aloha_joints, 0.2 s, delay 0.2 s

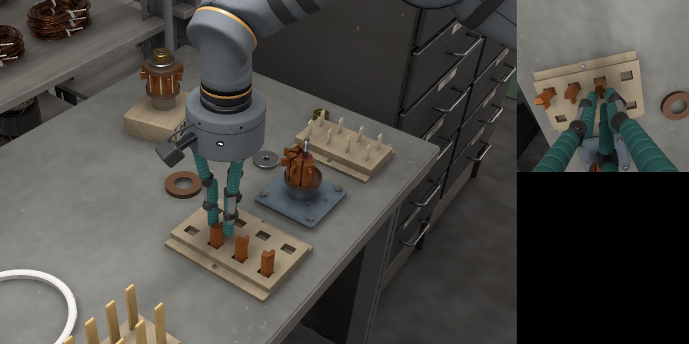R joints -42 22 54 72 -17 64 68, 611 262 51, 0 0 -100, 91 42 0, 16. Torso joints 735. Camera 247 849 689, 37 -69 -62, -86 -50 4
[-0.726, 0.380, 0.934, 1.261, -0.296, 1.109, 1.185, 0.12, 0.735]

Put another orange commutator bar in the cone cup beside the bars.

[-0.734, 0.391, 0.929, 1.281, -0.289, 1.080, 1.191, 0.00, 0.735]
